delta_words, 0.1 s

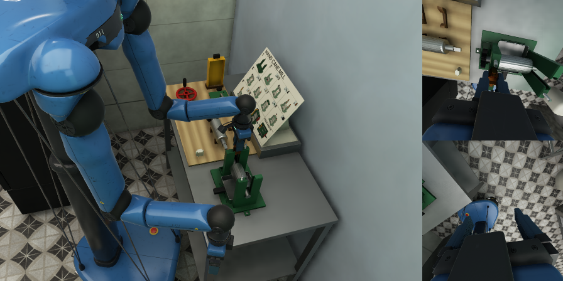R 74 1032 463, 0 100 0, -12 0 -99, 94. L 172 1034 930, 0 100 0, 27 0 -96, 19. Base. Camera 1253, 4 73 68, 100 -6 0

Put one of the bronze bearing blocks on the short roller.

R right 0 L down 10 tipaway 0 close 19 B500500500
